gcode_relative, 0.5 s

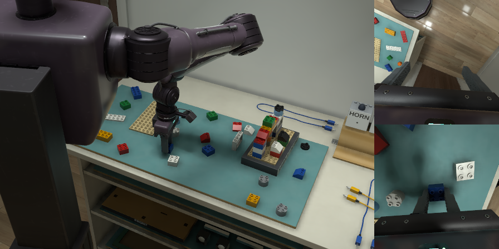R 369 -207 33, -1 0 -100, -98 19 1, 30. L 432 353 455, 0 0 -100, 0 100 0, 110. Base. Camera -758 -415 991, 79 10 -60, 13 -99 1

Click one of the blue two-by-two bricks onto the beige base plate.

T1 G91 G1 X32.0 Y37.7 Z34.4 A0.2 B-0.1 C-1.4 S0.0
T2 G91 G1 X-0.5 Y-0.4 Z0.3
